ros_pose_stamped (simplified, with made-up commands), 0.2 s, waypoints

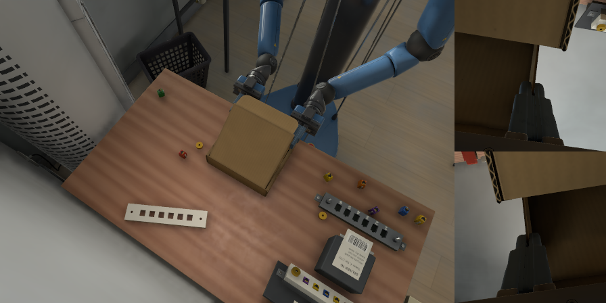R 466 -95 128, 99 10 3, -10 99 -4, 2. L 454 112 131, 100 5 5, -5 100 3, 2. Base. Camera 875 192 944, -32 -25 -92, -60 80 -1
right_pose: {position: {x: 0.4657, y: -0.0947, z: 0.1281}, orientation: {x: -0.047, y: 0.694, z: 0.023, w: 0.718}}
right_gripper: {position: 0.0016}
left_pose: {position: {x: 0.4539, y: 0.1120, z: 0.1306}, orientation: {x: -0.005, y: 0.690, z: 0.030, w: 0.724}}
left_gripper: {position: 0.0015}
base: {forward: 0.0000, left: 0.0000, turn_left: 0.000}

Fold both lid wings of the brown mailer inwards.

right_pose: {position: {x: 0.4680, y: -0.0936, z: 0.1252}, orientation: {x: -0.054, y: 0.705, z: 0.019, w: 0.707}}
right_gripper: {position: 0.0000}
left_pose: {position: {x: 0.4521, y: 0.1134, z: 0.1240}, orientation: {x: -0.003, y: 0.705, z: 0.030, w: 0.708}}
left_gripper: {position: 0.0415}
base: {forward: -0.0001, left: 0.0000, turn_left: 0.000}
